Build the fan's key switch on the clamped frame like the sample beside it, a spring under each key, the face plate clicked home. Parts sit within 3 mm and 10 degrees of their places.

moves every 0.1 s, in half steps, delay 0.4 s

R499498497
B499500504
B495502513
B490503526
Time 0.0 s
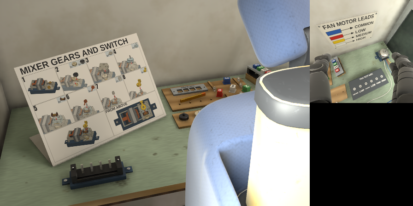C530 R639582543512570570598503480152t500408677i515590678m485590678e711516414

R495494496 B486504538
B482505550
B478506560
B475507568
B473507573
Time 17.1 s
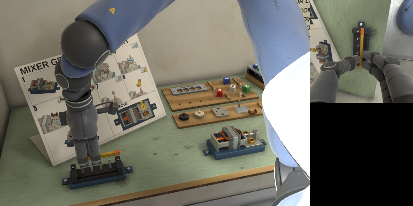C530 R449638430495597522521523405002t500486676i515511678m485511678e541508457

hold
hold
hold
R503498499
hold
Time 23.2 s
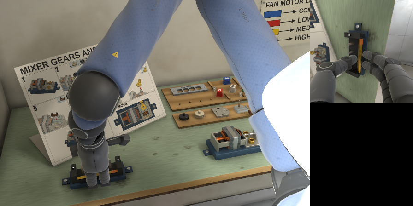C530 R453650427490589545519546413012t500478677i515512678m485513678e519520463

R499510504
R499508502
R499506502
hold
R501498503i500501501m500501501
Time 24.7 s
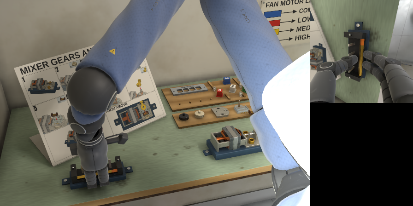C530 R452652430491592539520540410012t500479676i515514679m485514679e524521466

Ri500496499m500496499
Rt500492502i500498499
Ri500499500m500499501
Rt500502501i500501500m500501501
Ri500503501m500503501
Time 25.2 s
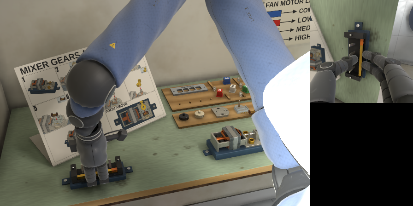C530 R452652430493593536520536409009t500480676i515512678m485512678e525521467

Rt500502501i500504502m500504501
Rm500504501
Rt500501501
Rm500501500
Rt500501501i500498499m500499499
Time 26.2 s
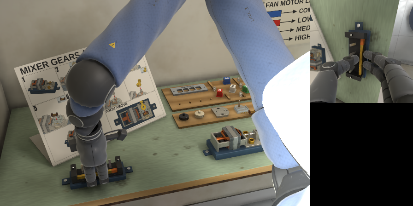C530 R452652431493593536520536409009t500483677i515514679m485515679e526521467

Ri500496499
Ri500498500
Ri500500501m500499500
R500496500t500499500i500502500m500501500
R501490498t500498500i500504500m500503500
R501486496t500496500i500505500m500504500
R502478494494500500500t500494500i500505500m500505499
R502474494486500498500t500495499i500504500m500505499
R503468497478500495500i500503500
R501468496477500495500t500500499m500501500
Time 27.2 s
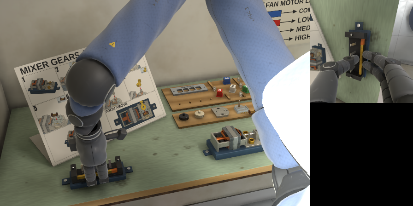C530 R452651431493593536520536409009t500483678i515513678m485514679e526521467

R500478494484500497500t500502500
R499490496
hold
hold
R503478499
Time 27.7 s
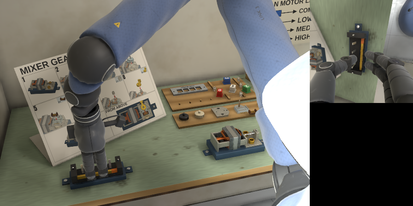C530 R453645429495597523521523405020t500477677i515519678m485520678e536524473

R506456502
R524444518502494501500e551498512
R542448540502488501500
R565464567501480503500
R578482579501476503500e629562564
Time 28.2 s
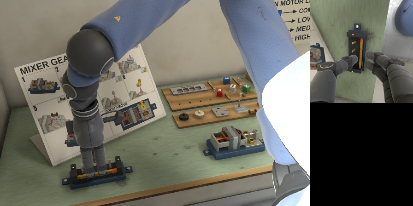C530 R453642429496598520521521404018t500479677i515519678m485519678e538524474

R576494572503478505500e617574562
R563498560503482503500e596570549
R555498553504484501500e587562538
R551500550506484502500e586548521
R550500547508484502500e584532507
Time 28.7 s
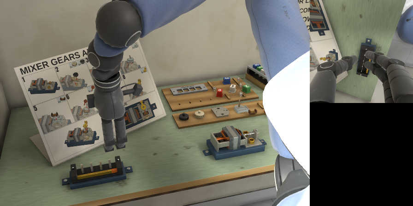C530 R465632442491598519534521408018t500479677i515519678m485519678e563529483

R547498544508486500500e577524501
R545498543508486500500e576524499
R546498546509484499500e577522495
R550498547509484497500e574518490
R551498550509484497500e571514482
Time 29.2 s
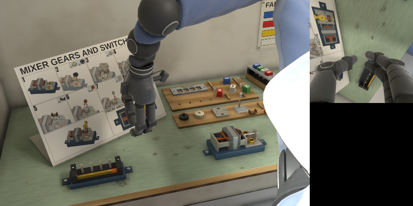C530 R480633458484597520547525416018t500479677i515519678m485519678e588544491

R551498550512484495500e571514482
R555498553514484494500e570508478
R557500558515482492500e573490462
R562498562518480491500e579466441
R568498565520478490500e580444418
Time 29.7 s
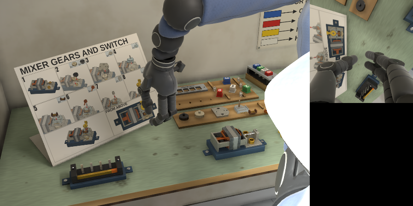C530 R494633472481595524561530427018t500479677i515519678m485519678e612549488

R575498570521478488500e578458424
R582498578525476487500e579494443
R586500586529474486500
R589500589533474483500
R591500589536476480500
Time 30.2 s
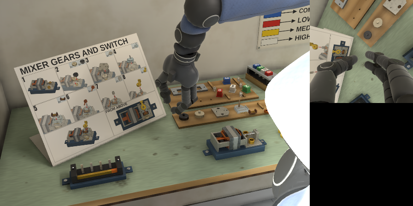C530 R510634489483592534576534444018t500479677i515519678m485519678e632541472

R589500589529478474500
R589498589516478469500
R585498590498478466500e511464457
R583496589484480465500e484442464
R581494588475482467500
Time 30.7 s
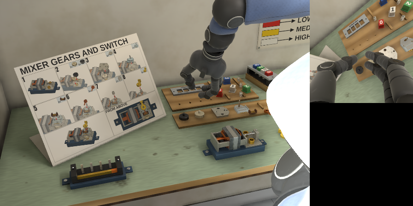C530 R530635511485584552589534470018t500479677i515519678m485519678e649546463

R582498593470480470500
R581504590468480475500
R573508582472482481500
R563516566479484485500e456484526
R550526549488486490500e453474515
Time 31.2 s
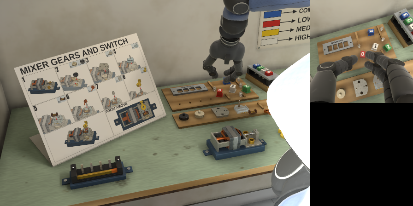C530 R553636535500589545599506490018t500479677i515519678m485519678e651539454

R532532531496490492500e469486513
R516534516e486506517
R505526506501498498500e497514516
R501510498
hold
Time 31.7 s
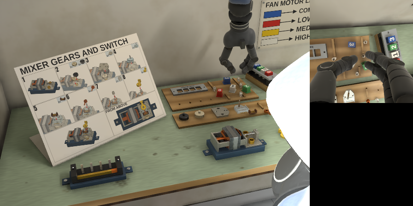C530 R572641555509597524599489507018t500479677i515519678m485519678e640533459

R499496497
hold
hold
R501506496492500506500
R504516493485500508500
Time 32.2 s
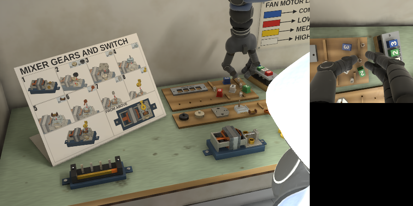C530 R574647557510597524599487510018t500479677i515519678m485519678e639534461

R504522495487500507500
R501520498
R499516497
R501514496
R501512498
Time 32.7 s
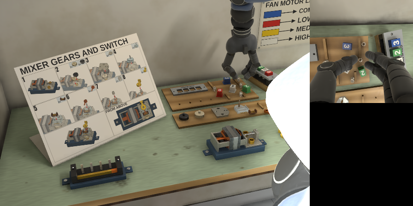C530 R574649556507598517599491510018t500479677i515519678m485519678e639536463

R501508498
hold
hold
hold
hold
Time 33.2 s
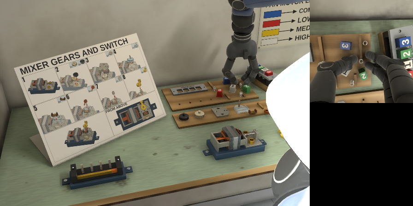C530 R574654557506598516599492510018t500479677i515519678m485519678e640538464

hold
hold
R499496497
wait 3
Rt500506500i500496501m500495500
hold
Rt500506500i500495500m500495500
Rt500506500i500494500m500494500
Rt500506500i500494500m500495500
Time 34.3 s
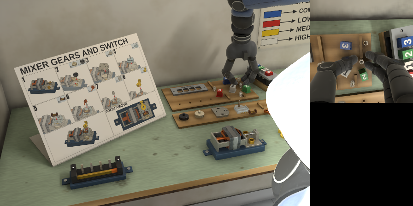C530 R574655556506598516599492510018t500479677i515519678m485519678e640538464

Rt500501500i500494500m500499500
Rt500503499i500498499m500497499
Rt500505498i500498499m500494498
Ri500499499
Rt500505498
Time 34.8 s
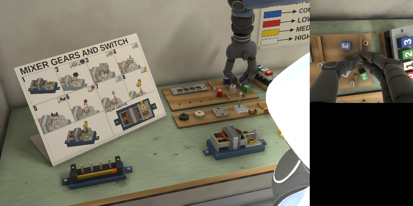C530 R574654556506598516599492510004t500487678i515512679m485514679e640538464

hold
hold
R501476498
R499454496
R488438484504494499500
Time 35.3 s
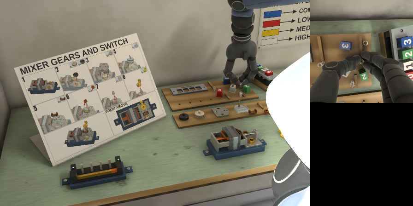C530 R574654556506598516599492510001t500488677i515509678m485514679e640538464

R474434471508488500500
R452444447516480501500
R431460426525476501500e538492459
R421478412535472501500
R416488407541470502500
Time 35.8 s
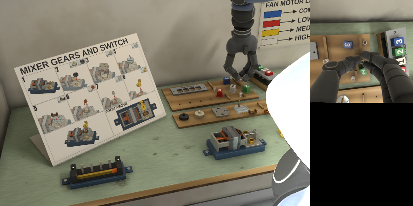C530 R573647555506598517599492512001t500488677i515509678m485514679e639535461

R414494406541468502500
R412496405535468501500e531542514
R412496407521468498500e516548536
R412496412508468496500
R412492414494468492500
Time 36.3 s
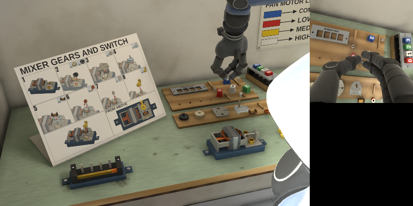C530 R553638534498588547593485533001t500488677i515509678m485514679e648530448

R411492411482468490500
R412492414476466488500
R412492414479466487500
R412492414481466488500
R410494413483466488500e431478533
